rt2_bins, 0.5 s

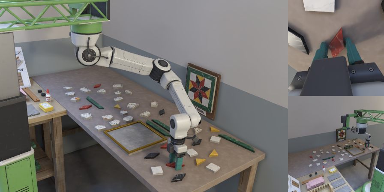R 507 -455 13, 1 0 -100, 33 94 0, 47. Base. Camera -487 -1238 897, 64 66 -40, 73 -68 5

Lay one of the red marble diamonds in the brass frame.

0 128 128 129 128 129 126 247 128 128 128
